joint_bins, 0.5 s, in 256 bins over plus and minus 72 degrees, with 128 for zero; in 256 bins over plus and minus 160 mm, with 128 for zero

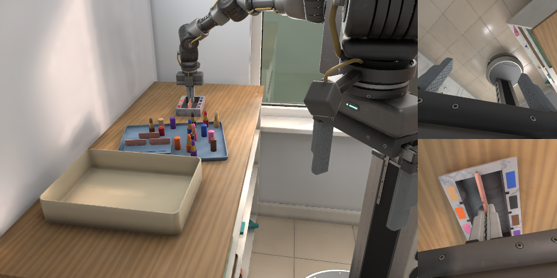R joints 76 80 -126 51 -45 27 15, 274 -805 902, 0 0 -100, -85 53 0, 2. L joints 132 35 -134 83 -78 35 129, 562 394 1260, 0 0 -100, 0 -100 0, 110. Torso joints 867. Base. Camera 868 657 1519, -37 -81 -46, -90 43 -3

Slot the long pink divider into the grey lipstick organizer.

125 127 128 128 131 128 130 30 128 128 128 128 128 128 128 255 128 128 128 128
